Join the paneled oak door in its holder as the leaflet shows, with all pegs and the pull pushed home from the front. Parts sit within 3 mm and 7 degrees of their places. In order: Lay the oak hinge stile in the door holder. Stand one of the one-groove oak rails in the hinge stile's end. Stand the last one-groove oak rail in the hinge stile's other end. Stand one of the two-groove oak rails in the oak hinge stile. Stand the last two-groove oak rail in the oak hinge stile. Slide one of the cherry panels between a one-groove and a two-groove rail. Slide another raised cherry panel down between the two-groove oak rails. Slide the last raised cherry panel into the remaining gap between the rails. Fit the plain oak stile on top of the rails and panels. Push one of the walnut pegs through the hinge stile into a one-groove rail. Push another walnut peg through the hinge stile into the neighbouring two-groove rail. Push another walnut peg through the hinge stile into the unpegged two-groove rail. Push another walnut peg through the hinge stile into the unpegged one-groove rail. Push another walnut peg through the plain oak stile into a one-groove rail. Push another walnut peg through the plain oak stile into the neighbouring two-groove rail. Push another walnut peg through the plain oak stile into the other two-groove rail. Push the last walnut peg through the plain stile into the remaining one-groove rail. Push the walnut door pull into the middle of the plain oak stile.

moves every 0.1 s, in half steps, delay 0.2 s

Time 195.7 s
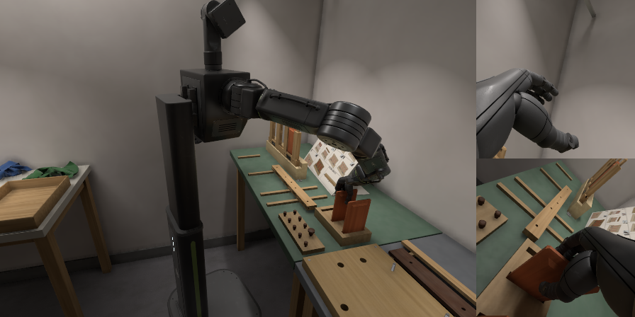C523 R599626451499600500476500597031t513518604i518561605m503561605r490561602l477562592e562539391 L552556591597512519506569428062t513498604i518423605m503423606r489422602l477422591e443600574

Rt500504500i500495500m500495500r500496500l500495500
Ri500495500m500495500r500496500
Rt500504500i500494500m500495500r500496500l500495500
Rt500503501i500494500m500495500r500496500l500495500
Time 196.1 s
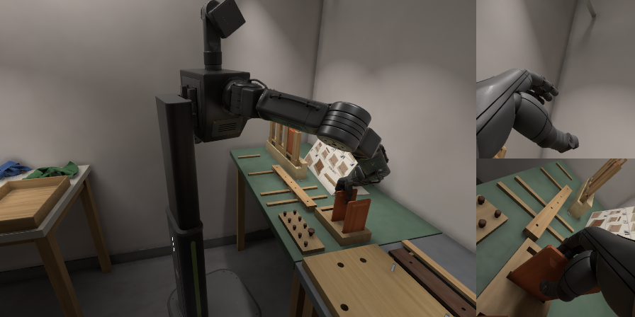C523 R599626451500600500476500597024t513520604i518557605m503557605r490558602l477559592e562539391 L552556591597512519506569428062t513498604i518423605m503423606r489422602l477422591e443600574

Rt500503501i500494500m500495500r500496500l500495500
Rt500504500i500494500m500495500r500496500l500495500
Rt500506500i500494500m500495500r500496500l500495500
R497500500t500506500i500494500m500495500r500496500l500495500
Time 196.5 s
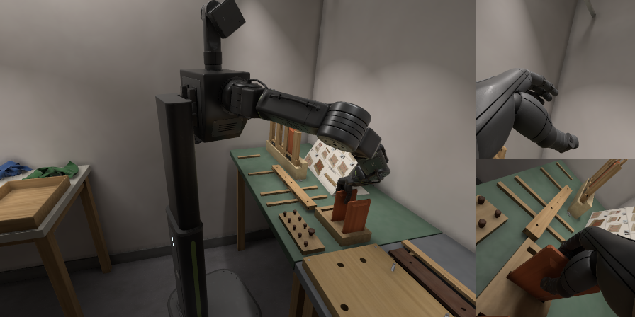C523 R599626451500600500476500597012t513525605i518549606m503550606r490553602l477552592e562539391 L552556591597512519506569428062t513498604i518423605m503423606r489422602l477422591e443600574

Rt500501500i500498500m500494500r500496500l500495500
Rt500505498i500496498m500499499r500493500l500493500
Rt501512496i500493497m500498498r500491500
Rt502519493i499491496m500498497l500497500
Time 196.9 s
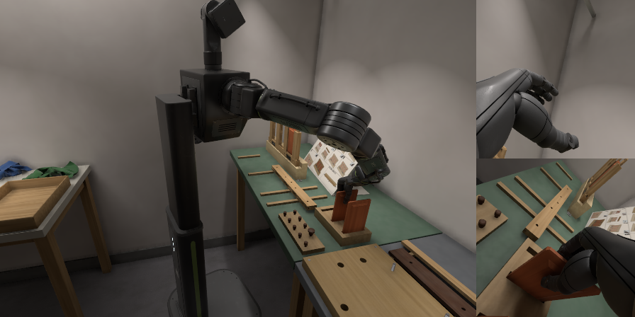C523 R599626451500600500476500597010t513524605i518547606m503547606r490548602l477547592e562539391 L552556591597512519506569428062t513498604i518423605m503423606r489422602l477422591e443600574

Rt502521493m500497498r500498499l501498499
Rr500496498
Rt501519494
hold
Rm500498500
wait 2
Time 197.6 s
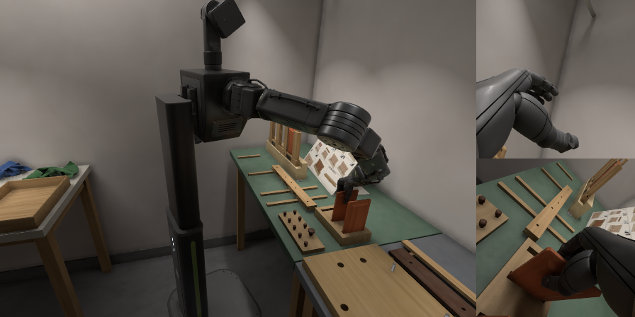C523 R599626451500600500476500597008t513525605i517546605m503547605r489546603l476545592e562539391 L552556591597512519506569428062t513498604i518423605m503423606r489422602l477422591e443600574

R497490500
R497478500
R497462500
R497448500i500492497r501494498
R496438502
R497432500
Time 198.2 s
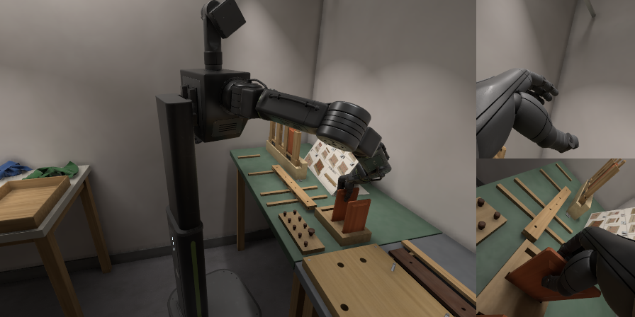C523 R599622451500600500476500597008t513526605i517547605m503547605r489545603l476545592e560538389 L552556591597512519506569428062t513498604i518423605m503423606r489422602l477422591e443600574

R497416500
R497404500
R497404500
R497420500
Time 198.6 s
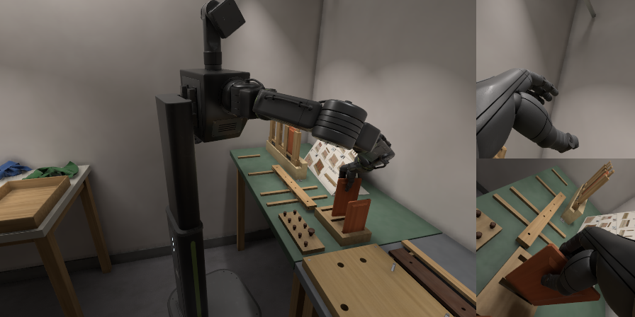C523 R599609451500600500477500597008t514527605i518548606m503547605r489544603l477543591e556536385 L552556591597512519506569428062t513498604i518423605m503423606r489422602l477422591e443600574

R497448500
R497474500t499518494i499489496r501495498
hold
hold
